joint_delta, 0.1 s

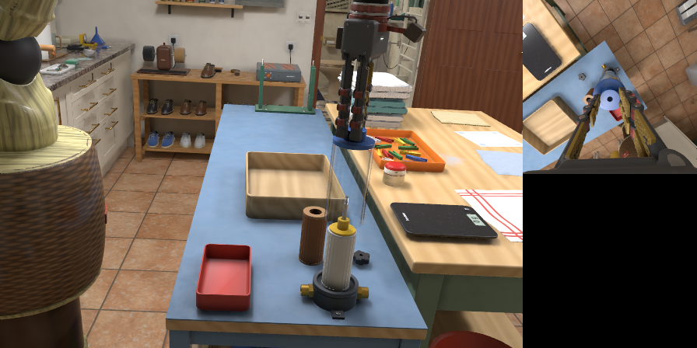R joints 31 30 17 63 0 70 -163, 644 -362 372, 0 0 -100, -74 -67 0, 38. Torso joints 302. Base. Camera 241 -1096 597, 28 88 -37, 96 -28 5

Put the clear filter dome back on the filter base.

R500510527519500443501490
